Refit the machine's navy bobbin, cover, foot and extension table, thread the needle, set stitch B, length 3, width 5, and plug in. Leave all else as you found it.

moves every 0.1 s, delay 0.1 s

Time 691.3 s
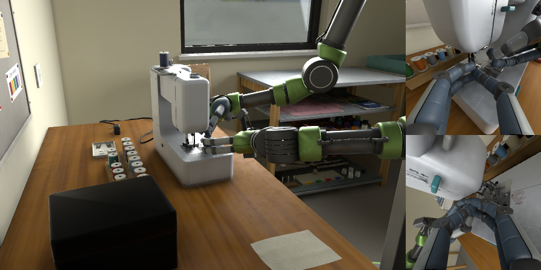C520 R501581471465528411455578542000t500496644i512503646m488503646e592548511 L501586459413523543547512588000t500504645i512495646m488495646e623551400

L495500501
L495500500
L495500499499503499500
L496499498499506499500
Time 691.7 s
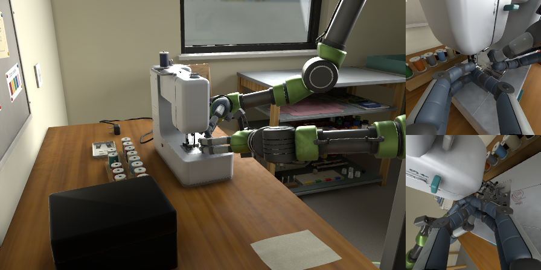C520 R501581471465528411455579542000t500496644i512503646m488503646e592548511 L499587459412523542545512588000t500504645i512495646m488495646e622550400

L496499497498509498500
L496499496498510498500
L497499496498508499500
L497499497500505500500t500496498i500503498m500504499
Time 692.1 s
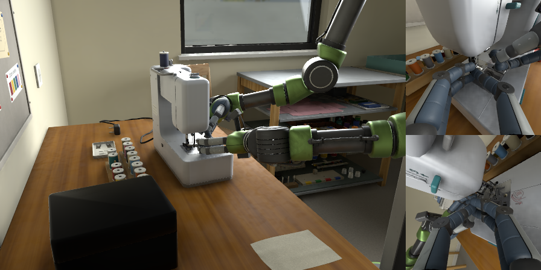C520 R501581471465528411455578542000t500496644i512503646m488503646e592548511 L498587459416525548552513585000t500504645i512495646m488496646e618550400

L498499497
L498499498502500501500
L498499498503500501500
L498500498503499501500
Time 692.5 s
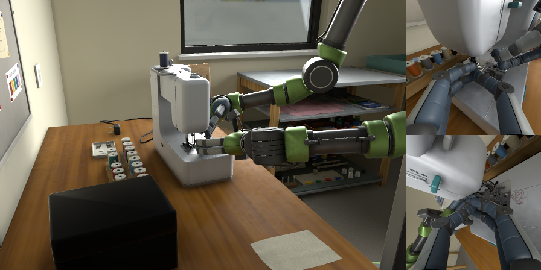C520 R501581471465528411455578542000t500496644i512503646m488503646e592548511 L497587458418525551555513582000t500504644i512495646m488496646e616549400

L498500498503500502500
L499500498503499502500
L499499499
hold
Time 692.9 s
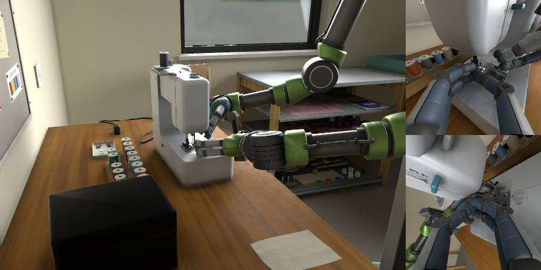C520 R501581471465528411455578542000t500496644i512503646m488503646e592548511 L497587457417522552555511583000t500504644i512495645m488496646e615549400

hold
hold
L500499500
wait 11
L500499500500501500500
hold
hold
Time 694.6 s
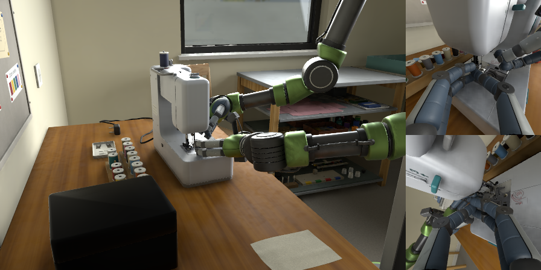C520 R501581471465528411455578542000t500496644i512503646m488503646e592548511 L497587457417521552555510583000t500504644i512495645m488496646e615549400

hold
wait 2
L500499500500499500500
R501499500500501501500
hold
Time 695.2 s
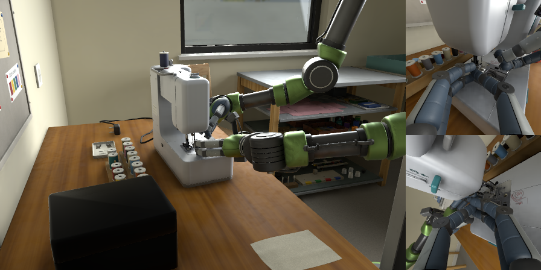C520 R501581471465528411455578542000t500496644i512503646m488503646e592548511 L497587457417521552555510583000t500504644i512495645m488496646e615549400

hold
hold
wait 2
R501499499500499499500 L500499500500500501500
hold
